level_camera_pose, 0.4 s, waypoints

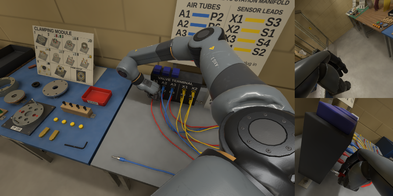R 31 557 511, 9 99 9, 95 -6 -31, 7, tips 17 34 124, 25 59 125, 6 58 125, -13 40 61. L -542 101 -218, -1 100 0, 99 1 -14, 22, tips 16 -28 124, 25 -66 124, 6 -66 124, -13 -40 66. Base. Head -35 48. Camera 611, 0 74 67, 100 0 0
R508639378509599509595494469007t500500500i500500500m500500500r500500500 L365525196499600500599501486022t500500500i500500500m500500500r500500500 B500500500 E500500

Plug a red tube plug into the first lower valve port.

R508639379509599509595494469000t502520493i499490497m500491496r500501496 L364525196499600500599501485022r500500499
